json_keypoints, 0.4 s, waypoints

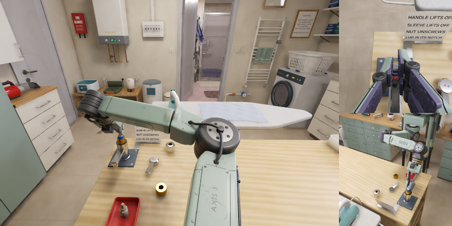R 826 234 168, 64 -1 -77, 0 -100 1, 7. Camera 247 2 546, 89 2 -45, 2 -100 0
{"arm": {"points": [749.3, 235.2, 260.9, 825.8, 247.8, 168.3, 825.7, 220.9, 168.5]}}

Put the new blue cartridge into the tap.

{"arm": {"points": [749.6, 235.2, 261.0, 826.0, 263.3, 168.2, 825.9, 205.3, 168.7]}}
